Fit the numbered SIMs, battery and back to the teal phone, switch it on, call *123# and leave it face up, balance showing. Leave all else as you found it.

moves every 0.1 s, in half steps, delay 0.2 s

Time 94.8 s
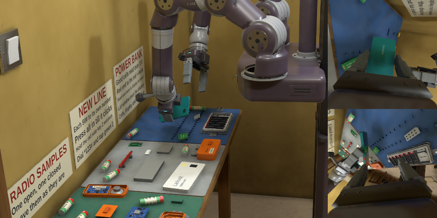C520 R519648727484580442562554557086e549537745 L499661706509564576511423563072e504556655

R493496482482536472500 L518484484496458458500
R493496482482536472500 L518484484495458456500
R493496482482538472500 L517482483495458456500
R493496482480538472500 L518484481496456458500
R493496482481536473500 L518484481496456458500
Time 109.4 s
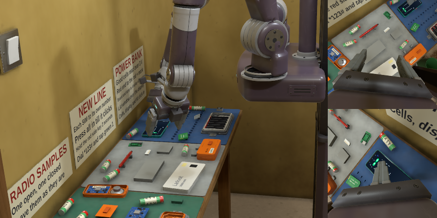C520 R479676711466582454441519578000e526566731 L492649628476584549590500545086e523533606

hold
R501492501
R506484500
R518486495
R534494491
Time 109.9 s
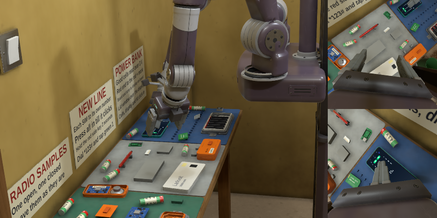C520 R481678711466582454441519578000e526567731 L492649628476584549590500545086e523534606

R530508492
R511514497
R503512500
R501502501
R503492500
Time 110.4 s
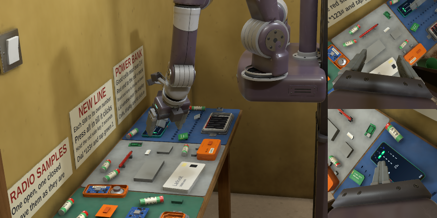C520 R485678710466582454441519578000e528566730 L492649628476584549589500545086e523533606

R501484496
R495486473
R488494452
R491506461
R498514484
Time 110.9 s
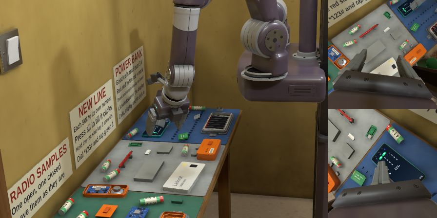C520 R485676707466582454441519578000e528565729 L492649629476584549590500545086e523534606

R503512500
R503502503
R501492501
R501484501
hold
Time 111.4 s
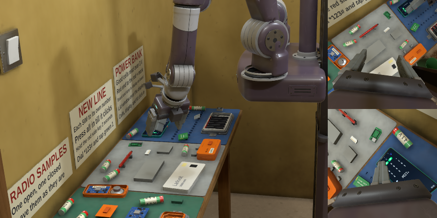C520 R483678702466582454441519578000e527566725 L492649628476584549590500545086e523533606

R501492501
hold
hold
hold
R487500499 Le511504503
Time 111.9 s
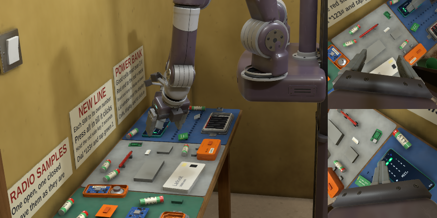C520 R483676702466582454441519578000e527565725 L492649628476584549590500545086e523533606

R473500496
R467498496
R469498498
R483510498
R496516499500500500500
R501510501
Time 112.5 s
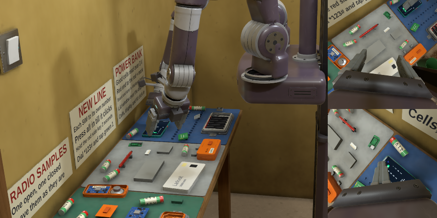C520 R477676702466582454441519578000e525566724 L492649628476584549589500545086e525534606

hold
R503494500
R503486500
R501486501
hold
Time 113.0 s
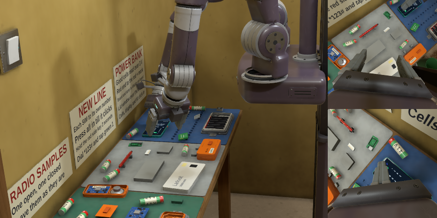C520 R476678702466582454440520578000e524568724 L492649628476584549589500545086e525534606

hold
hold
R501488501500498500500
R504478504
R512464517503494503500
